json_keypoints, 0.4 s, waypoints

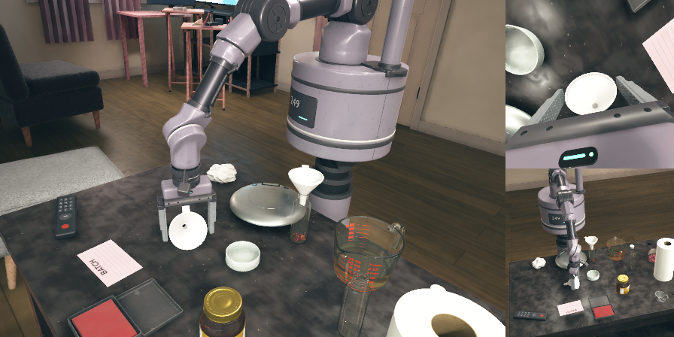R 561 158 42, -1 -3 -100, 99 -11 -1, 105. Camera 766 898 603, -41 -80 -45, -90 43 5
{"arm": {"points": [562.0, 162.5, 161.7, 498.7, 165.1, 42.2, 622.7, 151.7, 41.4]}}

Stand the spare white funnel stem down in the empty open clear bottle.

{"arm": {"points": [560.8, 161.8, 157.1, 498.4, 164.5, 37.2, 622.4, 151.1, 37.2]}}
